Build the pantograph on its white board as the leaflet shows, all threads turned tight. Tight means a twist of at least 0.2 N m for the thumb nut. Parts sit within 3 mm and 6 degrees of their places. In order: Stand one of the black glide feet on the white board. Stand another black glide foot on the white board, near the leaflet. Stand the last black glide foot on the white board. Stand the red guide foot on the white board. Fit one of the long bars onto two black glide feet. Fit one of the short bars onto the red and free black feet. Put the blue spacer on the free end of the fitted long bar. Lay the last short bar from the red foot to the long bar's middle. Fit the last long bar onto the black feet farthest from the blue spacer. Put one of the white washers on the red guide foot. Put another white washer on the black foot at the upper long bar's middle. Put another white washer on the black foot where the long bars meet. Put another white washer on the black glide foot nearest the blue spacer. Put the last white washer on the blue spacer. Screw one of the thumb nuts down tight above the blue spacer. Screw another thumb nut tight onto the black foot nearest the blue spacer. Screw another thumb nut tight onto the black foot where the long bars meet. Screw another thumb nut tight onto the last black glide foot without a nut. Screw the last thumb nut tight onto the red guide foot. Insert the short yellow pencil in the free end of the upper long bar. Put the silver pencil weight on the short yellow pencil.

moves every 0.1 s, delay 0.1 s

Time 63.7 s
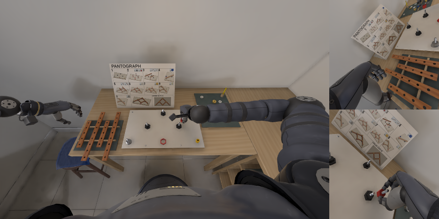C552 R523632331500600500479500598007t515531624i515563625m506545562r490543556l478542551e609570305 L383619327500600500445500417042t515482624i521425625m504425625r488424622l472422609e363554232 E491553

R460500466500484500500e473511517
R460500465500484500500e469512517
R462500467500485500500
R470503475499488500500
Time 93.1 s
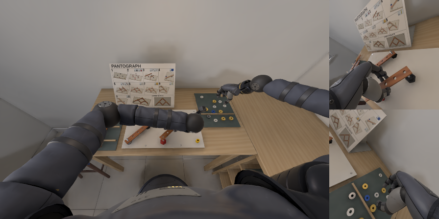C552 R589622365500600500459500591025t515519624i515575625m507543574r490540566l479539559e634551274 L512633321500600499572500430020t516471624i524436626m506436625r490458556l478459551e451577305 E491553

L499500500
hold
Lt502477492r500499499
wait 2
L500502500
L500505500499500501500
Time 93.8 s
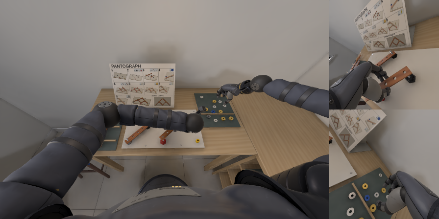C552 R589622365500600500459500591025t515519624i515575625m507543574r490540566l479539559e634551274 L512634322500600500572500430020t516471624i524436626m506435625r490457556l478459551e451577305 E491553

L500506500
L500504500499500501500
L500504500
L500504500e500507497
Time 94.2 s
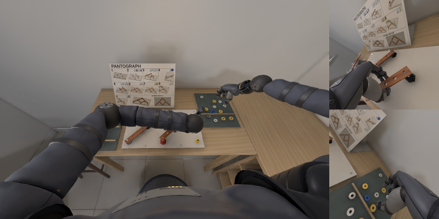C552 R589622365500600500459500591025t515519624i515575625m507543574r490540566l479539559e634551274 L512636322498600498572500430020t516471624i524436626m506435625r490457556l478459551e452578304 E491553

L500504500e500508497
L499504500
L499502500500497500500
L500500500500495500500
